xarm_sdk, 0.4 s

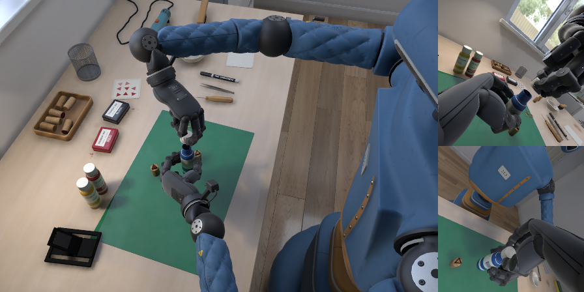R 579 -27 187, 2 24 -97, -90 43 8, 21, tips 18 27 123, 25 65 124, 6 64 124, -14 43 57. L 580 -6 107, 2 -95 -32, -100 -2 0, 30, tips 17 -22 123, 25 -67 125, 6 -68 124, -14 -43 56. Camera 369 458 863, 15 -56 -81, -97 -25 -1
right.set_servo_cartesian([579.0, -26.6, 187.1, 175.1, 13.2, -116.5])
right.set_gripper_position(184)
right.move_thumb(17.5, 27.4, 123.5)
right.move_index(25.2, 65.3, 124.3)
right.move_middle(5.6, 63.9, 124.3)
right.move_ring(-13.6, 42.9, 56.7)
left.set_servo_cartesian([579.6, -5.9, 107.0, -179.5, -71.2, -89.2])
left.set_gripper_position(264)
left.move_thumb(16.9, -21.6, 123.2)
left.move_index(25.4, -67.4, 124.6)
left.move_middle(5.6, -68.4, 124.3)
left.move_ring(-13.6, -43.2, 56.1)

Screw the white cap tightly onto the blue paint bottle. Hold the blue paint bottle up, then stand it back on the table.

right.set_servo_cartesian([579.9, -23.0, 181.8, 175.1, 13.3, -115.4])
right.set_gripper_position(51)
right.move_thumb(18.7, 37.7, 121.2)
right.move_index(25.2, 60.5, 123.7)
right.move_middle(5.6, 58.7, 122.5)
right.move_ring(-13.5, 43.0, 56.7)
left.set_servo_cartesian([579.5, -6.2, 107.0, -179.5, -71.2, -89.2])
left.set_gripper_position(133)
left.move_thumb(18.0, -31.9, 120.7)
left.move_index(25.4, -62.5, 123.6)
left.move_middle(5.6, -63.3, 122.8)
left.move_ring(-13.4, -43.3, 56.1)
